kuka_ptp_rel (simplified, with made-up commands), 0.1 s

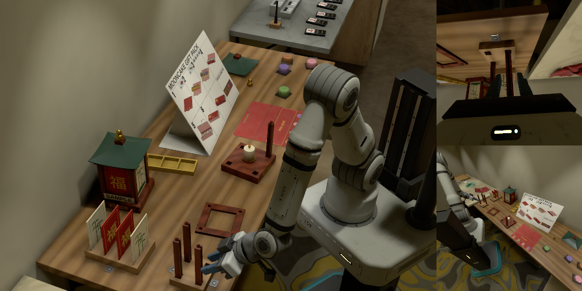R joints -14 27 133 -88 42 149, 515 -38 118, 39 -59 -70, 82 57 -1, 34. Torso joints 513. Base. Camera 1015 732 1242, -44 -65 -62, -83 56 1

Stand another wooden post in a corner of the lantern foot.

PTP_REL {A1 0.97, A2 1.01, A3 -0.04, A4 -2.49, A5 -0.50, A6 1.84}
